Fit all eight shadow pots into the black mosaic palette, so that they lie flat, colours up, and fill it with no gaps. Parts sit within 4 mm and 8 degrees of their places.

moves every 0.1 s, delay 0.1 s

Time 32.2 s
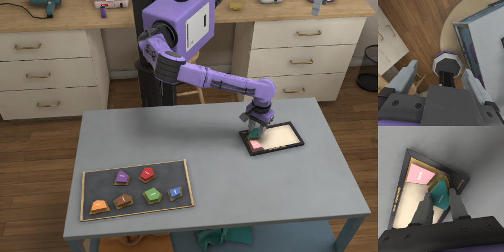C545 R564761499500600500423500564034e488684497 L630684599500600500449500414094e569646647

R497505498
R498504498
R500504498
hold
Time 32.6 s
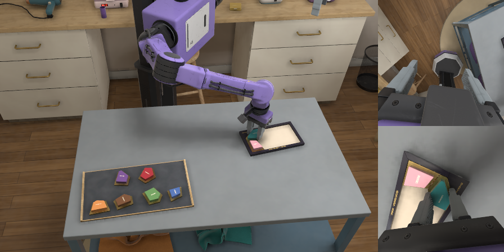C545 R563763499501600500423500564034e486684496 L630684599500600500449500414094e569646647

hold
hold
R502501499500500500510
R502501499500500500504
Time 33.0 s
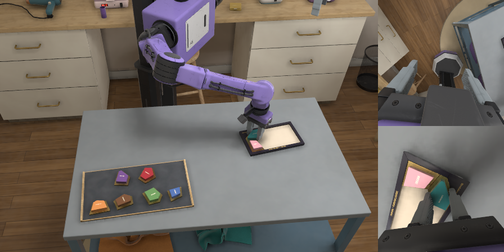C545 R563763499500600500423500564035e487684496 L630684599500600500449500414094e569646647

R502499499
R502486498
R500473497
R492471494500498500500
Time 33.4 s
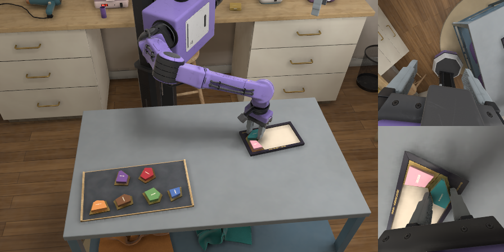C545 R563760499501600500423501564038e486684497 L630684599500600500449500414094e569646647

R480479489500494501500
R465489480500490501500
R452494473500486501508
R445498468500484501500
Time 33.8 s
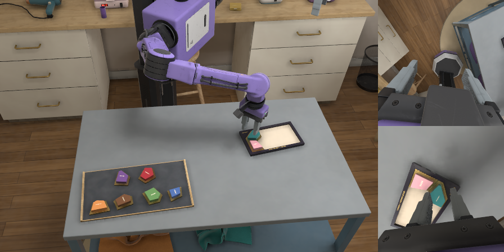C545 R555753495501600500419501558038e479681496 L630684600500600500449500414094e569646647

R442500468501483501515
R442501468501483501500
R442502468500483501521e427539504
R443503468500483501500
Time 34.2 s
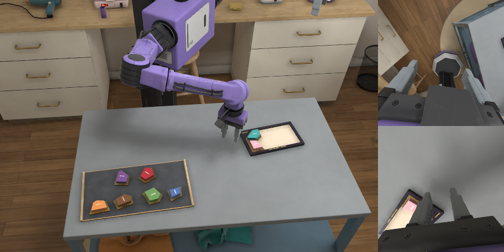C545 R535752485501600500409501542052e459684495 L630684599500600500449500414094e569646647

R444504469500483501500
R445504469500483501500
R446504470500483501500
R445504469500483502500
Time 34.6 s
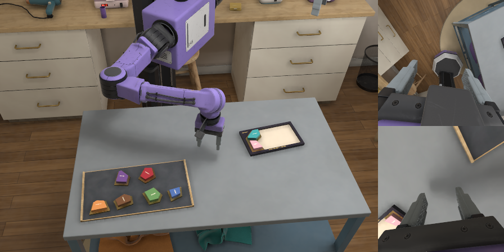C545 R515752475502600500403501523059e440699497 L630684599500600500449500414094e569645647

R443503468500483502500
R441503467500484502500
R440502467500484502500
R439502468500484502500
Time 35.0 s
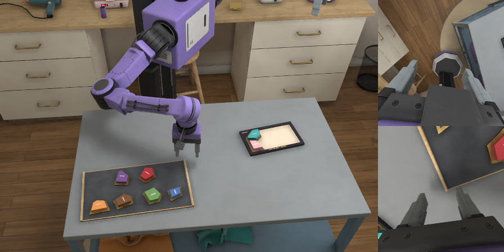C545 R495752465501600500400501504059e429717504 L630684599500600500449500414094e569646647

R440503468500483502500
R441506468500483501500
R444509469499484501500
R453513474499487501500
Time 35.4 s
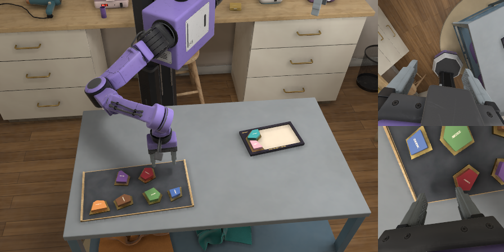C545 R475753455501600501401501484059e422720510 L630684599500600500449500414094e569645647

R464516480499490501500
R479514488
hold
R499504497
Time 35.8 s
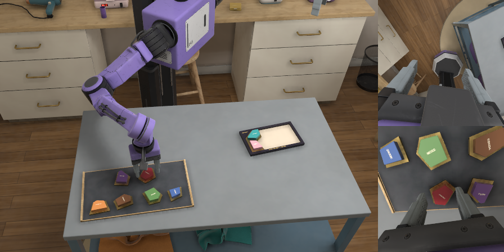C545 R462757449501600500404501474059e419721514 L630684599500600500449500414094e569645647

R502502498500500501500
hold
hold
R502508498
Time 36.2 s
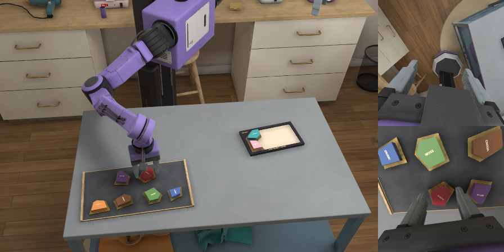C545 R462757449500600500404500474059e419721513 L630684599500600500449500414094e569645647

R502513498501499500500
R502517498
R503518498501499500496
R503515498
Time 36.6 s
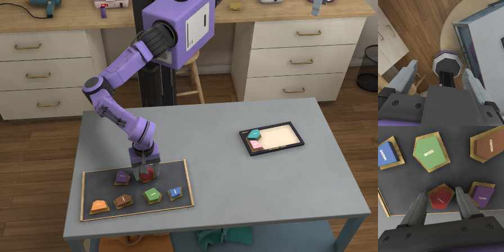C545 R462760449499600500404500473056e419722514 L630684599500600500449500414094e569645647

R502511499
R502507499
hold
hold
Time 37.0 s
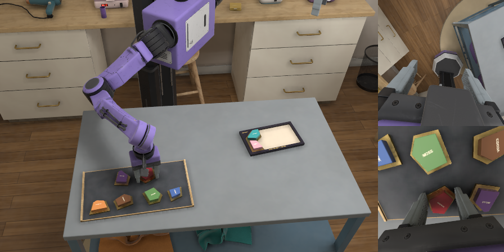C545 R462763449499600501404500473055e419723514 L630684599500600500449500414094e569645647

R502502499500500500486
hold
hold
hold
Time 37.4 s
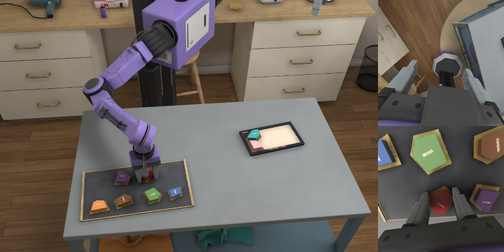C545 R462763449499600500404500473046e419723514 L630684599500600500449500414094e569645647

hold
R502502498500500500493
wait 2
R502491499
R504480500
R514476503500497500500
R526480507500494500500
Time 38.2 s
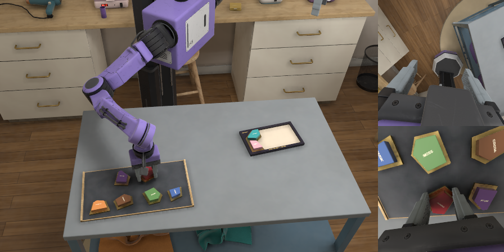C545 R462760448500600500404500473046e419722514 L630684599500600500449500414094e569645647

R544488514501490500500
R558493518501487500500
R568498522501485500500
R571500523500484499500
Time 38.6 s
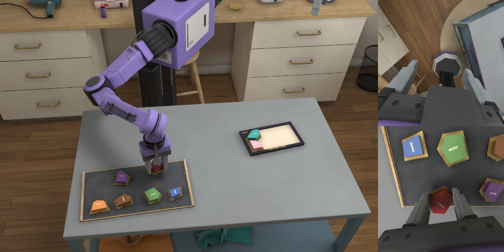C545 R474754452499600500407499464046e422718510 L630684599500600500449500414094e569645647

R573502523500484499500
R573502523500484498500
R573503523501484499500
R573502523501484499500
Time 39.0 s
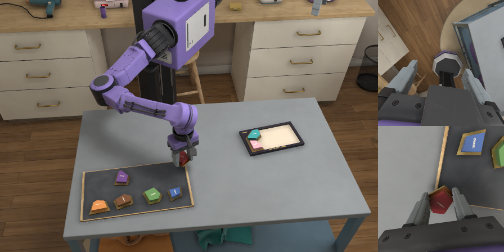C545 R497753460499600500415499448046e431711502 L630684599501600500449500414094e569645647

R572502524500484499500
R571501524500484499500
R570502523500485498500
R570501523501485499500
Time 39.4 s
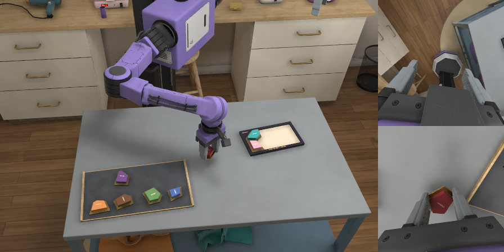C545 R520753468499600499425499433046e446695495 L630684599501600500449500414094e569645647

R570502522501485499500
R571501523500484499500
R571501523500484499500
R571501523500484498500
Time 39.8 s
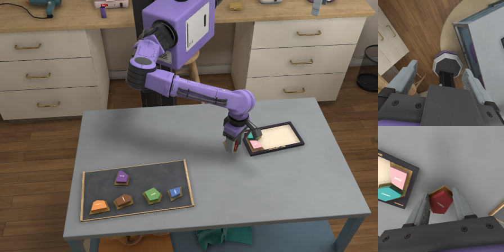C545 R542754477499600500438499421046e467686493 L630684599501600500449500414094e569645647

R570503522500485499500
R567505520500486499500
R557508516500488499500
R544509512500491499500
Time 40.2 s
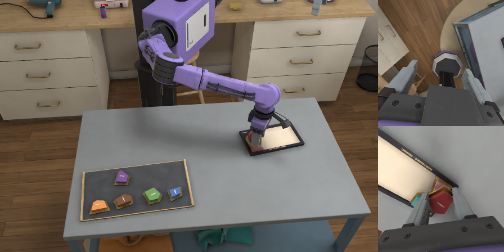C545 R565754485499600500453500411046e489685497 L630684599501600500449500414094e569645647

R526510506500494499500
R513508501
R505506497
hold
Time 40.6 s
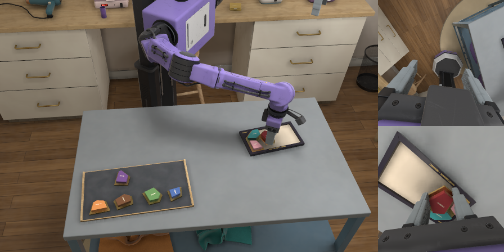C545 R576757489500600500461500408046e499687500 L630684599500600500449500414094e569645647

hold
hold
R502505498
R501508498
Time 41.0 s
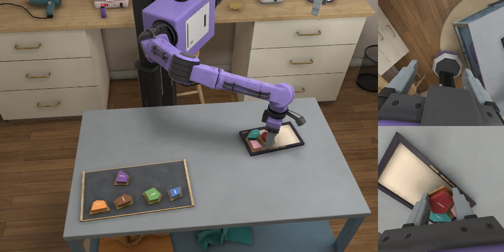C545 R576757488500600500462500408046e499687500 L630684599500600500449500414094e569645647

R501511497
R502512497
R502511497
R502510498
